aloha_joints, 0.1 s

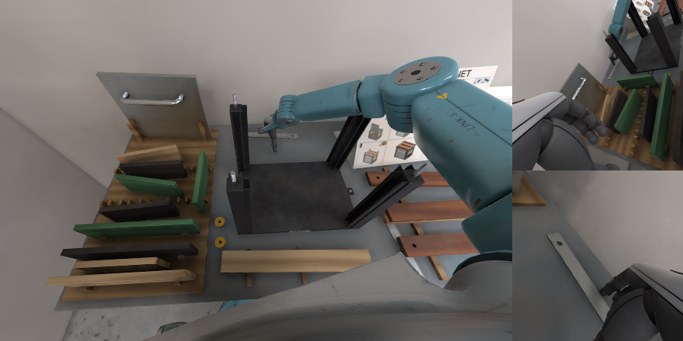R joints 94 27 -121 68 61 -36 67, 652 -215 10, -6 0 -100, 100 -1 -6, 67, tips 15 -9 124, 15 103 125, 6 44 74. L joints 57 99 -28 103 125 -77 -40, 402 437 341, 1 0 -100, -64 77 0, 37, tips 15 -21 124, 24 -73 126, 6 -73 125. Torso joints 240. Base. Head -16 56. Camera 165 -19 554, 54 -15 -82, -27 -96 0
[0.987, 1.735, -0.488, 1.800, 2.177, -1.351, -0.706, 0.39, 0.015, -0.021, 0.124, 0.024, -0.073, 0.126, 0.006, -0.073, 0.125, 1.642, 0.473, -2.115, 1.180, 1.056, -0.625, 1.177, 0.70, 0.015, -0.009, 0.124, 0.015, 0.103, 0.125, 0.006, 0.044, 0.074, 0.240, 0.000, 0.000, 0.000, -0.276, 0.969]

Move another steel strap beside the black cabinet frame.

[0.987, 1.735, -0.488, 1.799, 2.176, -1.351, -0.706, 0.39, 0.016, -0.021, 0.124, 0.024, -0.073, 0.125, 0.006, -0.073, 0.125, 1.638, 0.462, -2.111, 1.156, 1.074, -0.625, 1.161, 0.64, 0.015, -0.003, 0.124, 0.015, 0.101, 0.125, 0.006, 0.044, 0.074, 0.240, 0.000, 0.000, 0.000, -0.274, 0.969]
